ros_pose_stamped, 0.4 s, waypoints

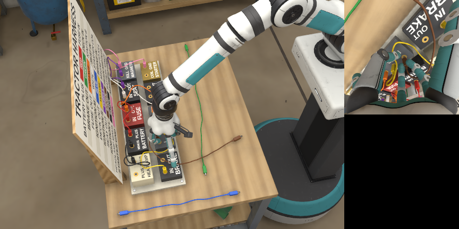R 702 119 72, 9 -1 -100, 98 -17 9, 20, tips 0 -18 147, 113 -37 129, 11 16 147, -11 14 147, -113 -36 129. Base. Camera 731 747 1171, -6 -55 -84, -98 18 -5
pose: {position: {x: 0.7019, y: 0.1194, z: 0.0725}, orientation: {x: 0.765, y: 0.642, z: 0.032, w: 0.035}}
gripper: {position: 0.0203}
thumb: {thumb_x: 0.0000, thumb_y: -0.0175, thumb_z: 0.1469}
index: {index_x: 0.1129, index_y: -0.0366, index_z: 0.1290}
middle: {middle_x: 0.0108, middle_y: 0.0158, middle_z: 0.1472}
ring: {ring_x: -0.0108, ring_y: 0.0141, ring_z: 0.1465}
little: {little_x: -0.1128, little_y: -0.0365, little_z: 0.1289}
base: {forward: 0.0000, left: 0.0000, turn_left: 0.000}

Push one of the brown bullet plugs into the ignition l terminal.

pose: {position: {x: 0.7003, y: 0.1189, z: 0.0661}, orientation: {x: 0.766, y: 0.642, z: 0.027, w: 0.033}}
gripper: {position: 0.0161}
thumb: {thumb_x: 0.0000, thumb_y: -0.0177, thumb_z: 0.1469}
index: {index_x: 0.1131, index_y: -0.0363, index_z: 0.1293}
middle: {middle_x: -0.0131, middle_y: 0.0044, middle_z: 0.1321}
ring: {ring_x: 0.0132, ring_y: 0.0096, ring_z: 0.1349}
little: {little_x: -0.1129, little_y: -0.0364, little_z: 0.1289}
